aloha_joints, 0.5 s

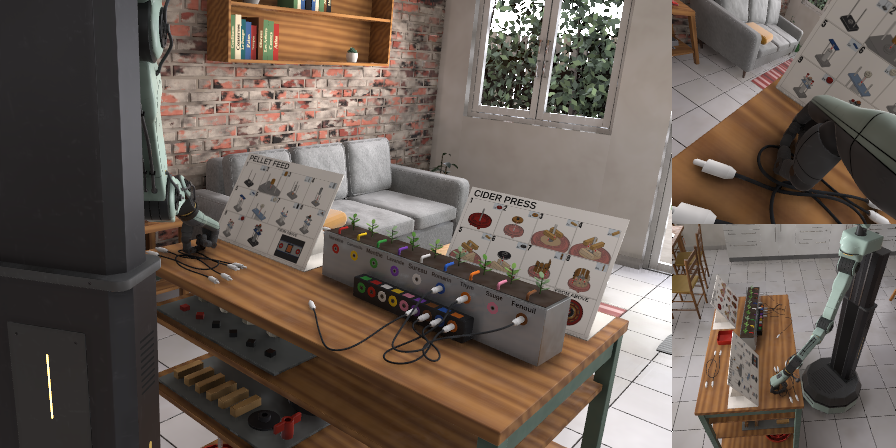R joints -18 26 60 -23 -55 52, 735 173 847, 5 13 -99, 92 -39 0, 0, tips 23 46 128, 25 62 130, 8 52 83, -13 49 74. Torso joints 767. Base. Camera -909 -567 1468, 94 18 -28, 20 -98 5
[-0.322, 0.457, 1.041, -0.397, -0.953, 0.916, 0.00, 0.023, 0.046, 0.128, 0.025, 0.062, 0.130, 0.008, 0.052, 0.083, -0.013, 0.049, 0.074, 0.767, 0.000, 0.000, 0.000]

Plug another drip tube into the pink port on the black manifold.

[-0.322, 0.446, 1.099, -0.384, -0.999, 0.893, 0.01, 0.025, 0.064, 0.118, 0.029, 0.044, 0.118, 0.009, 0.053, 0.076, -0.013, 0.050, 0.068, 0.767, 0.000, 0.000, 0.000]
